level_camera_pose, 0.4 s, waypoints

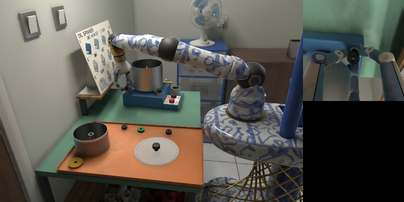R -149 487 1164, 13 99 4, -73 7 68, 26, tips 0 -22 146, 21 8 146, -15 12 145. Base. Camera 594, -2 44 90, 100 4 0
R463622541513599504427507568026t500500500i500500500m500500500 B500500500

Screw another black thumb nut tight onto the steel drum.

R463622541508599511402506516029t500500501i498503501m495499502
